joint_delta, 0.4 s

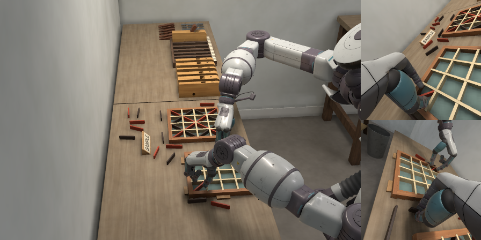R joints 122 55 -88 123 85 -49 5, 637 -57 22, 3 7 -100, 43 90 8, 0, tips 21 44 153, 25 65 155, 8 54 87. L joints 114 58 -75 110 77 -58 19, 767 184 47, 3 -7 -100, -82 57 -6, 14, tips 21 -31 153, 24 -76 155, 9 -55 92. Torso joints 302. Base. Camera 898 1372 1109, -5 -83 -55, -100 7 -2

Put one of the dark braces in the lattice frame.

R527493505506509483528500t500505499i500498499m500500497 L530435507440585483382496t500495501i500500500m500500501 B500500500
